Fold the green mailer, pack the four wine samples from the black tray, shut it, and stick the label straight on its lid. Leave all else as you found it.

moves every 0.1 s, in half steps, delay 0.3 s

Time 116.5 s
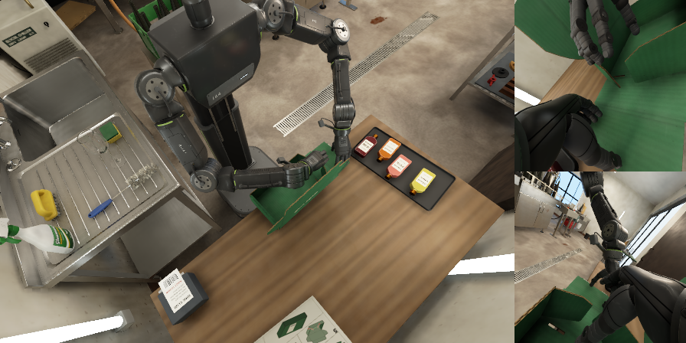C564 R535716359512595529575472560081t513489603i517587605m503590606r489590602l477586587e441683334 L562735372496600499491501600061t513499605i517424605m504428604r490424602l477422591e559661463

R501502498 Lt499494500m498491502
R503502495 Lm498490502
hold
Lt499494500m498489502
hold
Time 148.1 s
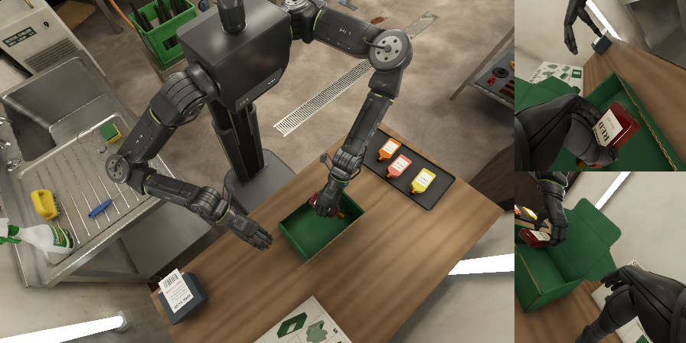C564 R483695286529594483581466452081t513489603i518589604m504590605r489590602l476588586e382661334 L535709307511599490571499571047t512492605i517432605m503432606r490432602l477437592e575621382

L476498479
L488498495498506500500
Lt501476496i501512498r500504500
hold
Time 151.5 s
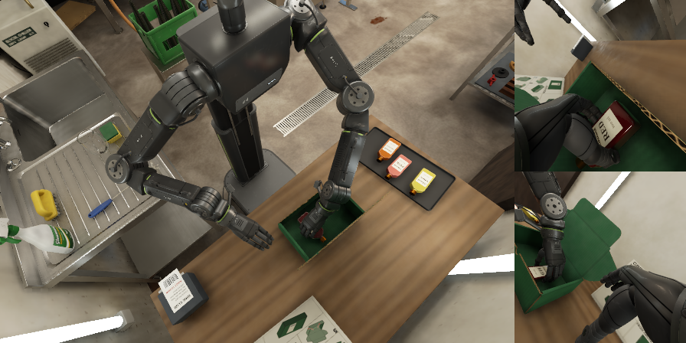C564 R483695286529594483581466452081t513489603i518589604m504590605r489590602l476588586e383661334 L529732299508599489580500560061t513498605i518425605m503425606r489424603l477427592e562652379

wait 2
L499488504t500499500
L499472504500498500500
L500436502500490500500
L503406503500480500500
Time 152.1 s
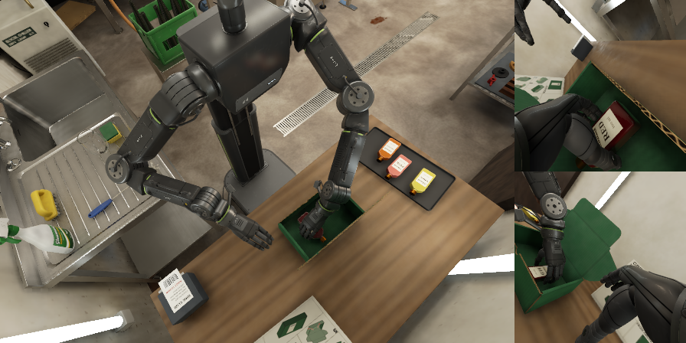C564 R483695286529594483581466452081t513489603i518589604m504590605r489590602l476588586e383661334 L529732299508599489580500560065t512500605i518423605m503422606r489422602l477421590e562652379

L514384513500466500500e554380503
L529384528500458500500e560382518
L558410552500452502500e575418554
L586442572500450502500e581454579
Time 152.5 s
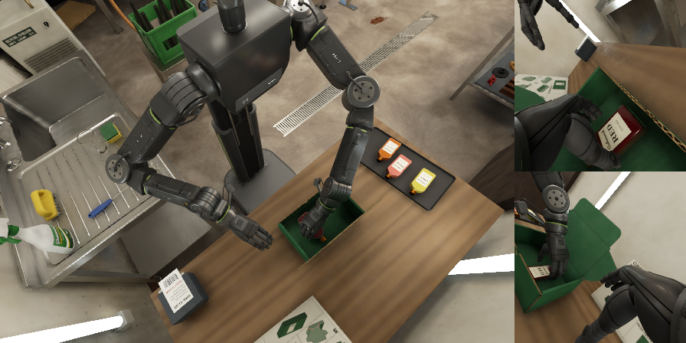C564 R483695286529594483581466452081t513489603i518589604m504590605r489590602l476588586e383661334 L529721299510599489575500566064t512499605i518423605m503422606r489422602l477421590e568640378

L608472587500450502500
L617488593500452500500
L622496596500452500500
L623498598500452500500
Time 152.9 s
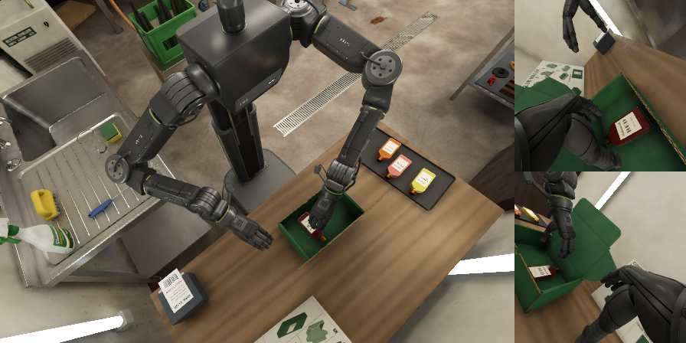C564 R483695286529594483581466452081t513489603i518589604m504590605r489590602l476588586e383661334 L540709308512599492556500583064t512499605i518423605m503422606r489422602l477421590e580630388

L623498598500452500500
L623498598500454500500e541502618
L623498598500454500500e532498614
L623500598500454500500e524494607
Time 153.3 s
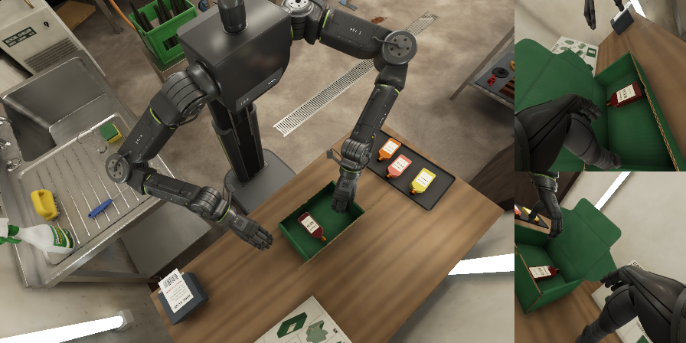C564 R483695286529594483581466452081t513489603i518589604m504590605r489590602l476588586e382660334 L557709321513599495536500593064t512499605i518423605m503422606r489422602l477421590e591632407

L623500598500452500500e517500609
L623500598500452500500e510496600
L623500598502452500500e505494596
L622498596502454500500
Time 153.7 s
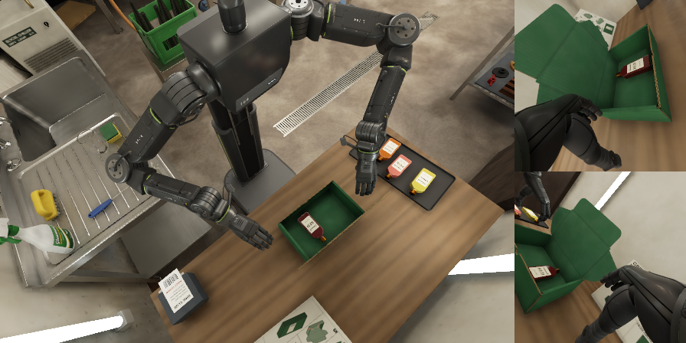C564 R483695286529594483581466452081t513489603i518589604m504590605r489590602l476588586e382661334 L577709335513599498511500599064t512499605i518423605m503422606r489422602l477421590e595631425

L622498596501454498500
L623500591500454498500
L626502576500452498500
L628508551500450500500
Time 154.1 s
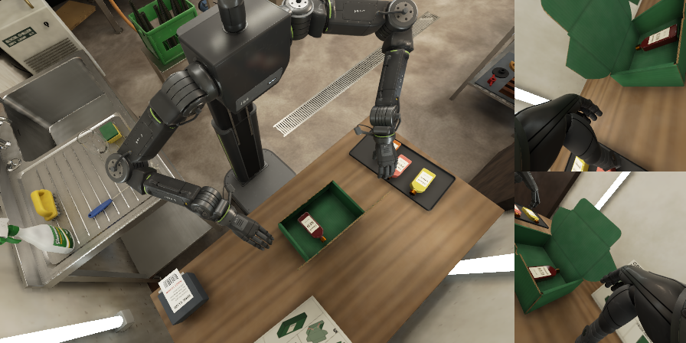C564 R483695286529594482581466452081t513489603i518589604m504590605r489590602l476588586e382660334 L596709350513599502486500599064t512499605i518423605m503422606r489422602l477421590e596630440

L624518501500448500500
L618526452500450500500e504520408
L611532415501452498500e500530364
L605532398501454498500e487536347
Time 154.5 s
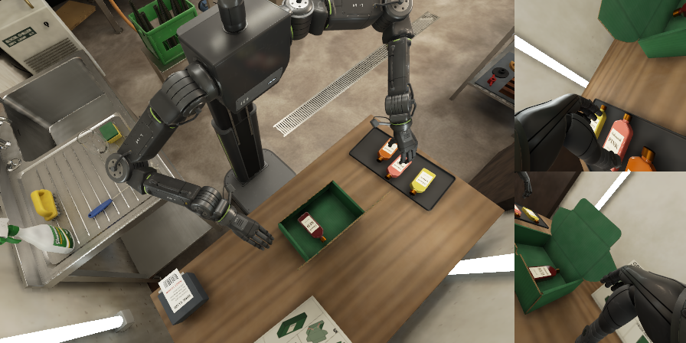C564 R483695286529594482581466452081t513489603i518589604m504590605r489590602l476588586e383660334 L619710361512599506458500591064t512499605i518423605m503422606r489422602l477421590e595631445

L589528402500458498500e477540347
L570522417500466498500
L544512446499478496500
L521504470499488496500
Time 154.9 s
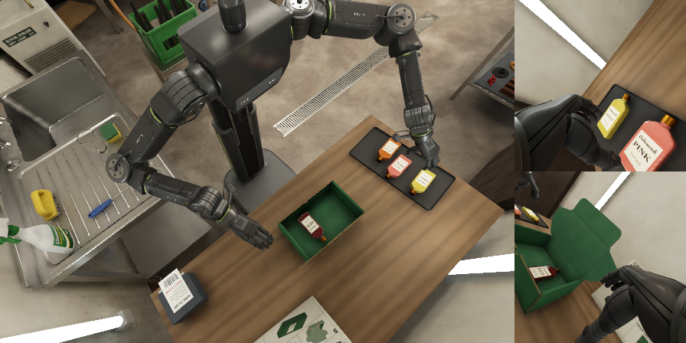C564 R483695286529594482581466452081t513489603i518589604m504590605r489590602l476588586e383661334 L634715349510599509439499579064t512499605i518423605m503422606r489422602l477421590e594636424

hold
hold
hold
L498500500
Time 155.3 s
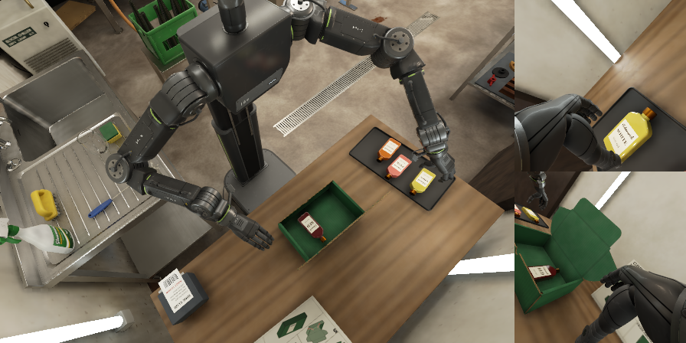C564 R483695286529594483581466452081t513489603i518589604m504590605r489590602l476588586e382660334 L641717340509599510429499571064t512499605i518423605m503422606r489422602l477421590e591639413

L498508500t500502500i500498500m500499500r500499500l500499499
L496536499
L493566498500498500500t500498500i500504500m500503500r500503500l500503501
L496580499t500496500m500505500r500504500l499505501
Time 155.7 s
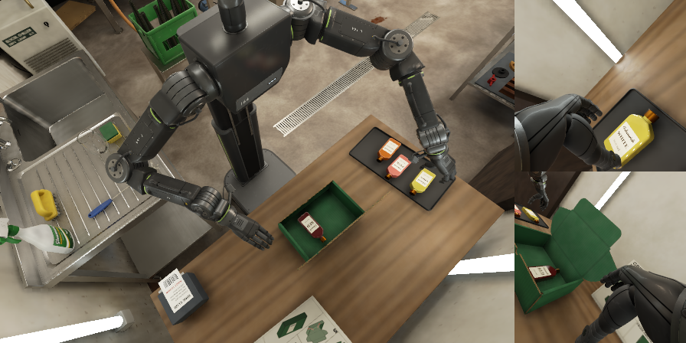C564 R483695286529594483581466452081t513489603i518589604m504590605r489590602l476588586e382660334 L641718340510599510429500570066t512500605i518422605m503421606r489421602l477421590e591639413

L496576499i500505500r500504500l499505501
L498554500t500497500i500505500m500505500r500504500l499503500
L499532502t500496500i500505500m500505500r500504500l499500499
Li500505500m500505500r500504500l499498499
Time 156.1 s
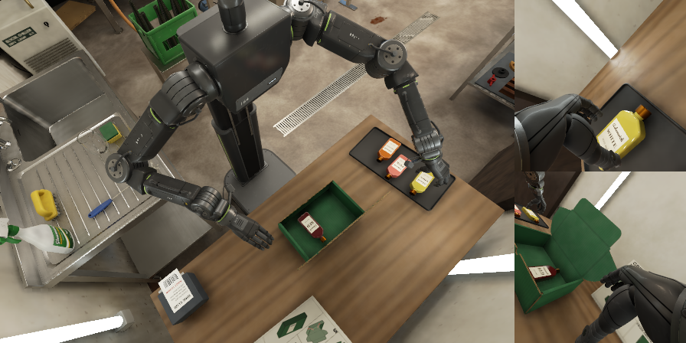C564 R483695286529594483581466452081t513489603i518589604m504590605r489590602l476588586e382660334 L641730339509599510428499570058t513497605i518426605m503426606r489425602l478430593e587647408

Lt500496500i500505500m500505500r500505500l499498498
L499500502t500496500i500505500m500505500r500505500
Lt500500499i500501500m500501500r500506500l500500498
Lt500491499i500504499m500502499r500505500l500504499
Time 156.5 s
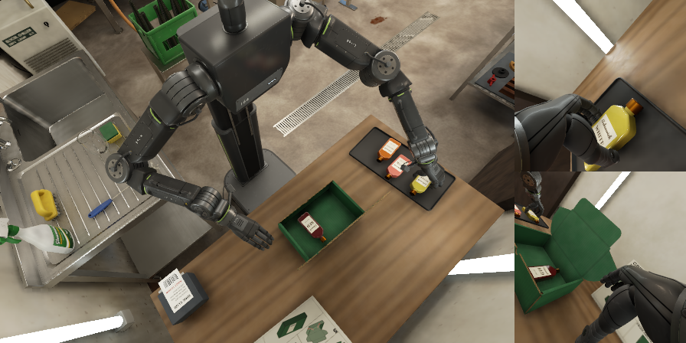C564 R483695286529594482581466452081t513489603i518589604m504590605r489590602l476588586e382660334 L641732339510599510428500570050t513494605i518432605m503431606r489431602l477431593e584650405

Lt501481498i500508499m500503499r500502499
Lt501475497i500510498m500505498r500503499
Li500510499m500505499
Lt501475496i500513498m500509498r501503500l500503500
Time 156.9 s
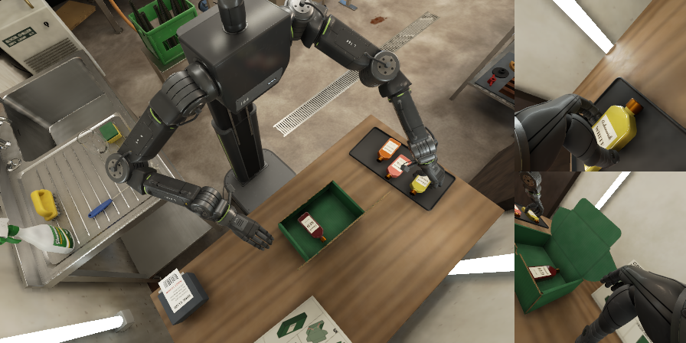C564 R483695286529594483581466452081t513489603i518589604m504590605r489590602l476588586e382660334 L641733339510599510428500570048t513494604i518433605m503433605r489433602l477434591e584650405

Li500514498
hold
Lt500476496m501508499
L497488503500504500500
L497448503500518500500
L494406508500534500500e548430562
L481384523498546500500
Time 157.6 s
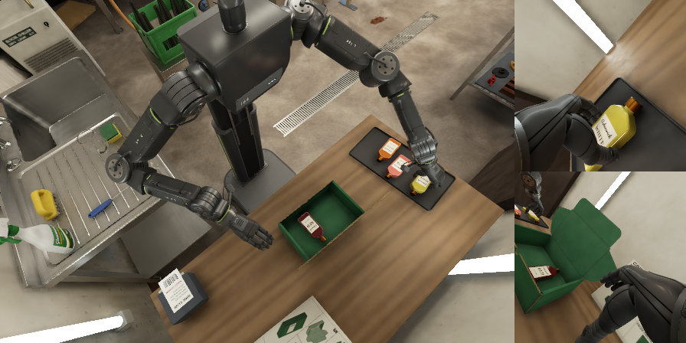C564 R483695286529594483581466452081t513489603i518589604m504590605r489590602l476588586e382660334 L641732339510599510428500570047t513492604i518433605m504433605r490433602l477437591e584650405

L461390544498552500500
L433418572498554500500
L411442592500554502500
L396462606500554502500
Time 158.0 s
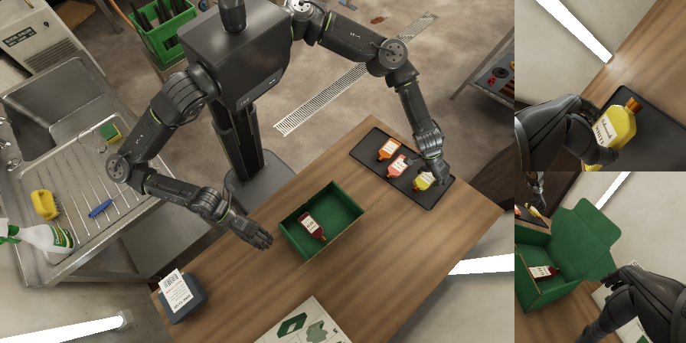C564 R483695286529594483581466452081t513489603i518589604m504590605r489590602l476588586e382660334 L640720340512599509441500581047t513492604i518433605m504433605r490432602l477437591e592639418

L389472601500556502500e501460631
L386478573500556502500
L383484535500556502500
L380490482500554502500
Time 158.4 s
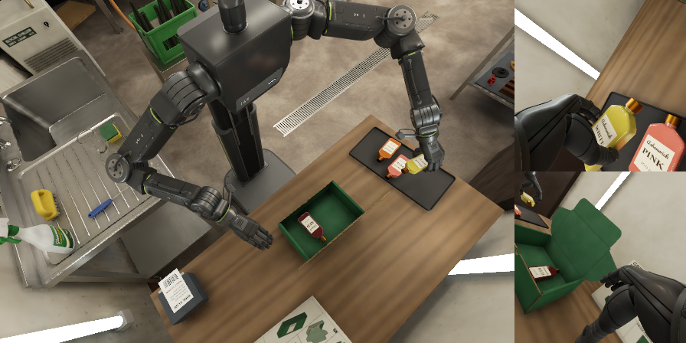C564 R483695286529594483581466452081t513489603i518589604m504590605r489590602l476588586e382660334 L628711354514599505466500594047t513492604i518433605m504433605r490432602l477437591e596632440

L379496443500554502500
L378496415500556502500e508498424
L377498402500556502500e506498408
L379498400500554502500e502500399
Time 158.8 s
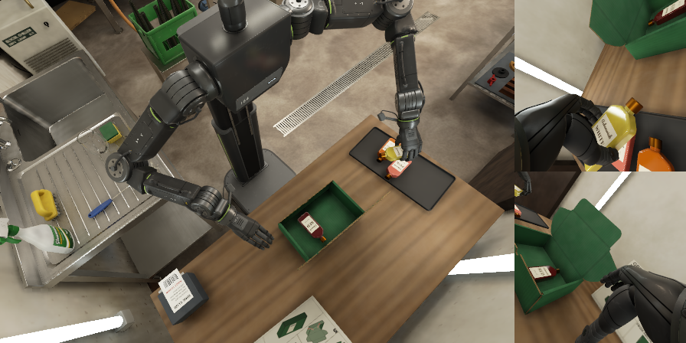C564 R483695286529594482581466452081t513489603i518589604m504590605r489590602l476588586e383660334 L610709359515599501495500600047t513492604i518433605m504433605r490432602l477437591e596629445

L379496400500554502500e496502390
L379498402500554500500e489506387
R499498502 L379498402498554500500e482510385
L379498402498554500500
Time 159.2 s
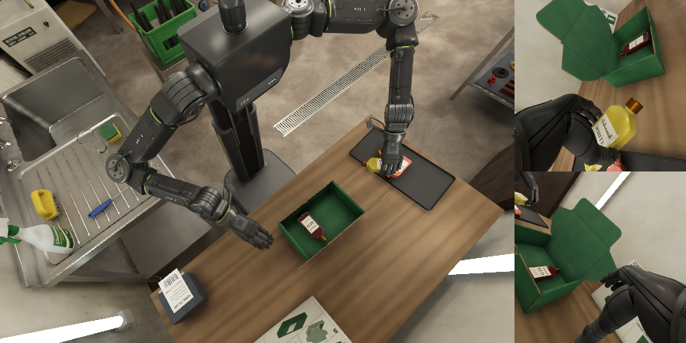C564 R483695286529594483581466452081t513489603i518589604m504590605r489590602l476588586e382661334 L592709344514599497524499597047t513492604i518433605m504433605r490432602l477437591e596629430

L379498400498554500500
L381496400499554502500
L381496401500554500500
L386498406500552500500e438540392
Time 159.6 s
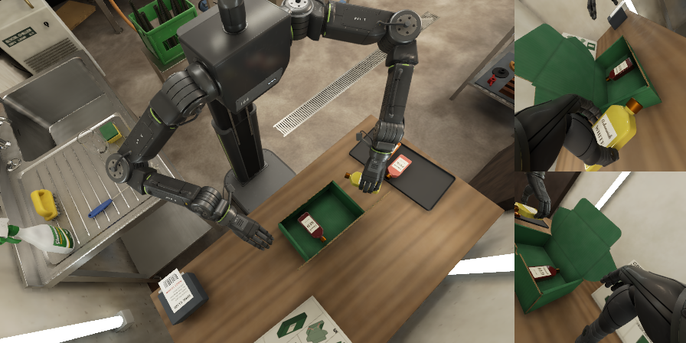C564 R483695286529594483581466452081t513489603i518589604m504590605r489590602l476588586e382661334 L571709326512599493554499584047t513492604i518433605m504433605r490432602l477437591e593631413

L398498418498546500500e437536402
L428496443498532500500
L460496471
hold
